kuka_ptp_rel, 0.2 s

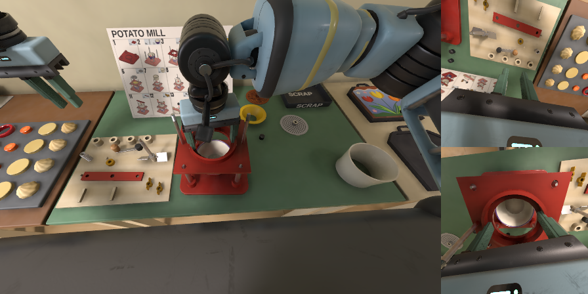R joints 130 14 -92 105 -79 89 -97, 418 1 146, 0 -1 -100, -14 99 -1, 94. L joints 133 58 -85 100 101 -105 44, 496 334 224, -1 -1 -100, 0 100 -1, 26. Torso joints 383. Base. Head -4 56. Camera 194 -5 452, 55 -4 -83, -7 -100 0

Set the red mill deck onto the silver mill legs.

R: PTP_REL {A1 -0.39, A2 0.01, A3 -0.31, A4 0.29, A5 -0.48, A6 -0.34, A7 0.23}
R: GRIP(96.5)
